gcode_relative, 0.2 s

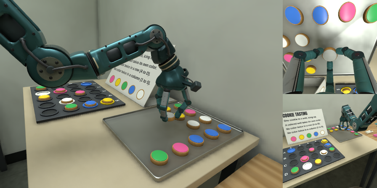R 557 -219 58, 0 0 -100, -75 67 0, 40, tips 0 -29 152, 24 14 152, -24 14 152. Base. Camera 140 -502 296, 67 66 -33, 72 -70 5

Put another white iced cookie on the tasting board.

G91 G1 X-16.7 Y43.3 Z5.3 A-0.1 B-0.2 C3.8 S24.6
